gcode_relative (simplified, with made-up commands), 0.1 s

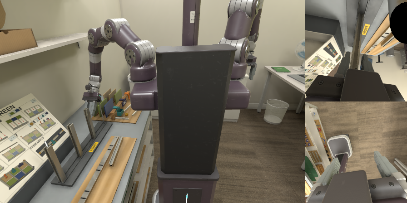R 297 -355 333, 0 0 -100, 0 -100 0, 94. L 155 534 190, -69 7 -72, -11 -99 1, 32. Base. Camera -644 83 683, 88 8 -47, 6 -100 -5

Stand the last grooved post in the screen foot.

T2 G91 G1 X8.1 Y-3.7 Z10.2
